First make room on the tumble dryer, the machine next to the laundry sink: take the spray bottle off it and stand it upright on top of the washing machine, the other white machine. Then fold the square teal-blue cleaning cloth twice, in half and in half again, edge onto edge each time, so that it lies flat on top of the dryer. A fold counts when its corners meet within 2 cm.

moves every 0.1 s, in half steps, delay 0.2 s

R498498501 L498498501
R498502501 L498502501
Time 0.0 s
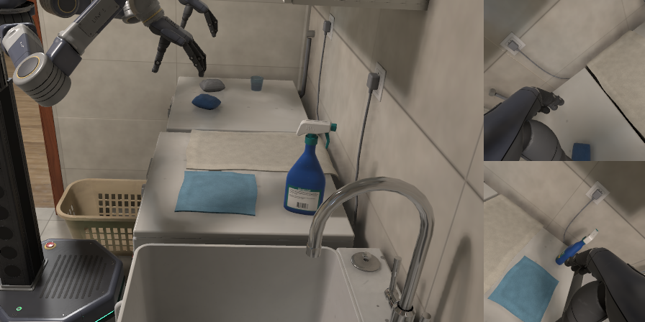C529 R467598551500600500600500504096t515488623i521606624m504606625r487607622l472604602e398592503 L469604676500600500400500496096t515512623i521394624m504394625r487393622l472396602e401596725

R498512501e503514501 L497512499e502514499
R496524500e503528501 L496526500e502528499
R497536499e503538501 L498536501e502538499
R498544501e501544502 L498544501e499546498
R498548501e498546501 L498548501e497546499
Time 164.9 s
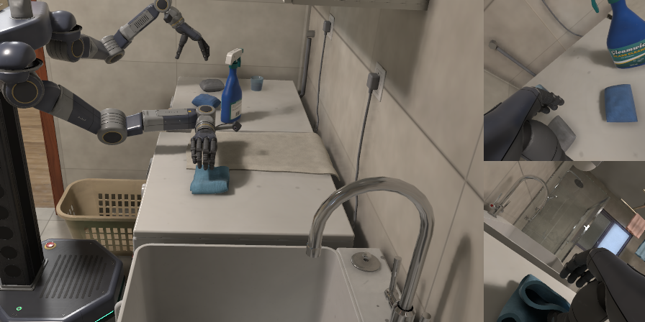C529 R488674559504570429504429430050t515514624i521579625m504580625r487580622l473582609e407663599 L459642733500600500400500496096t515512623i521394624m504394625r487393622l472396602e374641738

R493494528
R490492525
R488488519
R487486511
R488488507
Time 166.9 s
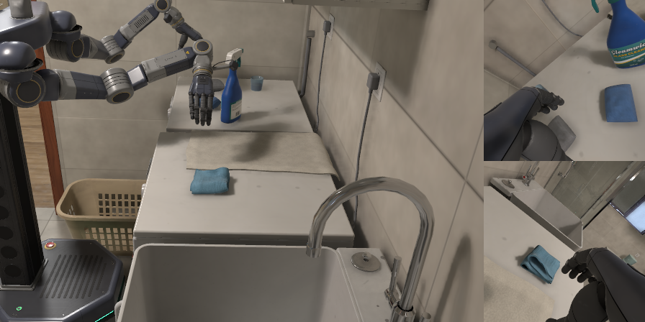C529 R483653599502596472506472404070t515504624i521589625m504589625r487590622l472592608e409635616 L459643733500600500400500496096t515512623i521394624m504394625r487393622l472396602e374641738

hold
hold
R502502489502500499500t500506500i500494500m500496500r500496500l500494501
R508504476504500500500t500513500i500486500m500488500r500488500l500486501
R516510458508500499500t500513500i500486500m500488500r500488500
R522514445511500500500t500512500i500487500m500488500r500488500l500489500
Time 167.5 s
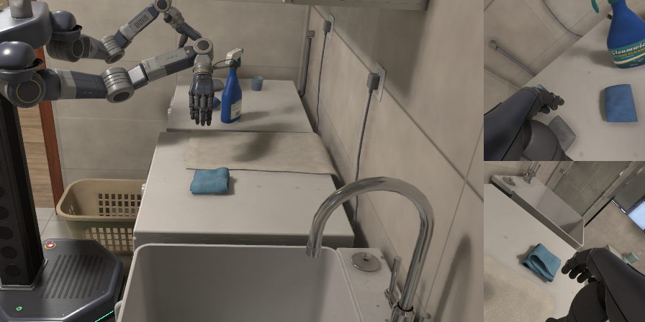C529 R484653598501597475506475403065t515507624i521586625m504588625r487588622l472588609e409634616 L459642733500600500400500496096t515512623i521394624m504394625r487393622l472396602e374641738

R528516436513500501500t500510500i500489500m500488500r500488500l500490500
R528518432513498500500t500509500i500491500m500488500r500488500l500491500e521498477
R526520433513498500500t500508500i500496500m500495500r500495500l500496500
R523524436513500500500t500502500i500497500m500496500r500496500l500497500
R521530437513500500500t500503500
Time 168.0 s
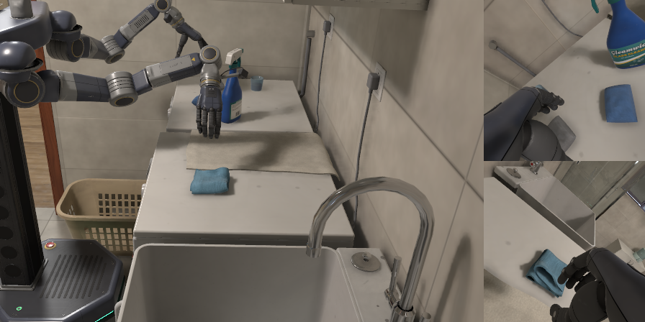C529 R490657585501599485506485401031t515523624i521568625m504569625r487570622l472571610e414636611 L459642733500600500400500496096t515512623i521394624m504394625r487393622l472396602e374641738

R519534437513500501500
R516536445513500500500t501507498i499497499m500497499
R510538458510500498500t500501500i499500500m500499500
R505536474i500501500
R501530487502500499500m500501500
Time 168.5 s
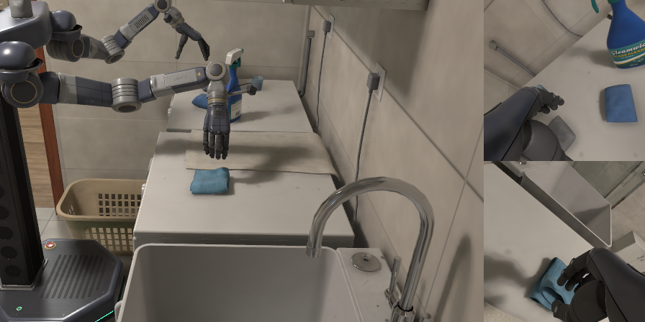C529 R497667568500600498507498400019t515530623i521564625m504565625r487566622l472568610e419637603 L459642733500600500400500496096t515512623i521394624m504394625r487393622l472396602e373641738

R498526494m500501500
R497522497
R497516499
R497512499
R497506499
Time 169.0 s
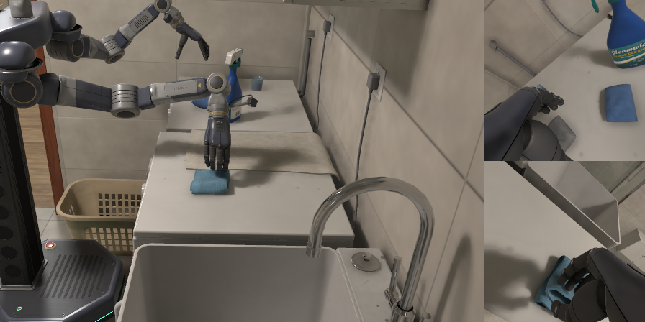C529 R498675565500600500506500400022t515528624i521565625m504565625r487566622l472568610e419641600 L459643733500600500400500496096t515512623i521394624m504394625r487393622l472396602e373641738

R497502499
hold
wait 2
R499494496
R497486499
R496470501
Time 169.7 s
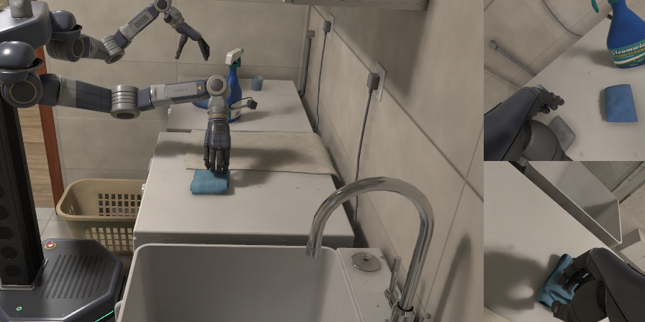C529 R498676566500600500507500400022t515528624i521565625m504565625r487566622l472568610e419642600 L459642733500600500400500496096t515512623i521394624m504394625r487393622l472396602e373641738

R496456508496500500500t500495500i500505500m500505500r500505500l500505500e505476507
R491442527491500499500t500487500i500513500m500513500r501512500l500513500e500472517
R481434552487500500500t500482500i500518500m500517500r501518500l500517500e491472527
R467440576483500500500m500514500r500513500l501513499e479482540
R455452596478500499500r500508500l501507499e469492548
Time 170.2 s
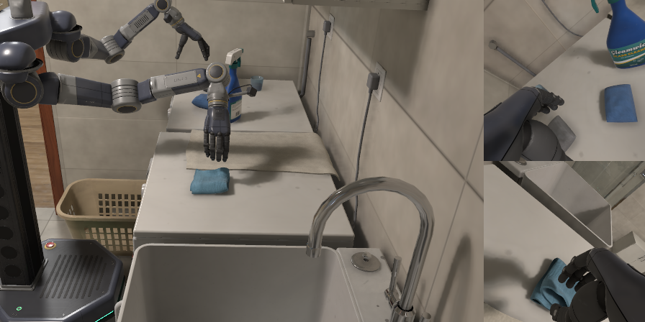C529 R497667568501600497506497400032t515524624i521570625m504570625r487570622l472573610e419638603 L459643733500600500400500496096t515512623i521394624m504394625r487393622l472396602e374641738

R450462602478500499500r500503500e465494545
R451470597482500498500e470492539
R461480574487500499500e478490527
R474488546491500499500
R488494519
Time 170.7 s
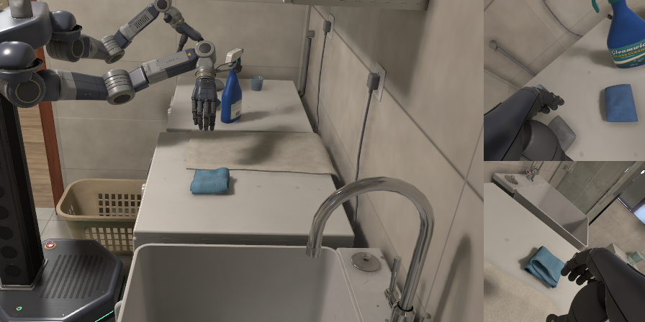C529 R485654596502597477506477403060t515509624i521584625m504584625r488584622l473586609e410636615 L459643733500600500400500496096t515512623i521394624m504394625r487393622l472396602e374641738

hold
hold
hold
hold
hold
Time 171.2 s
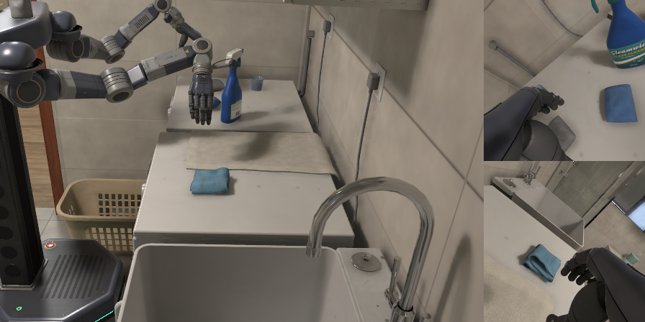C529 R483653600502597474506474404060t515509624i521584625m504584625r488584622l473586609e408635617 L459642733500600500400500496096t515512623i521394624m504394625r487393622l472396602e374641738

hold
hold
hold
hold
hold
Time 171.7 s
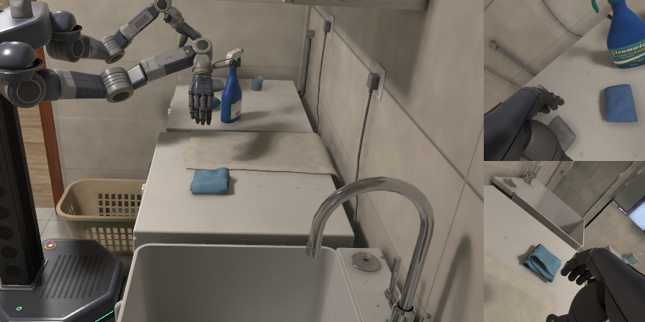C529 R483653600502597474506474404060t515509624i521584625m504584625r488584622l473586609e408635617 L459642733500600500400500496096t515512623i521394624m504394625r487393622l472396602e374641738

hold
hold
hold
hold
hold
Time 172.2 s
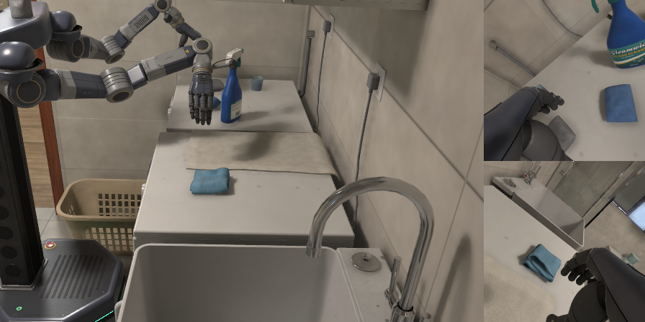C529 R483653600502597474506474404060t515509624i521584625m504584625r488584622l473586609e408635617 L459642733500600500400500496096t515512623i521394624m504394625r487393622l472396602e374641738

done
